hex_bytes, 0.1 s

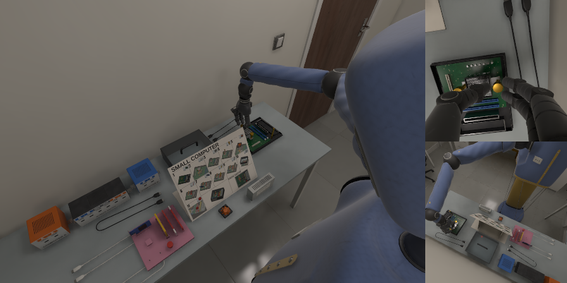R 158 985 1033, 1 100 0, -42 0 91, 22, tips 0 -23 177, 15 22 178, -15 22 178. Base. Camera 1065, -2 74 67, 100 3 0

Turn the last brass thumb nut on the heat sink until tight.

8008008008058015A0D98800800800800800800800800800800800800
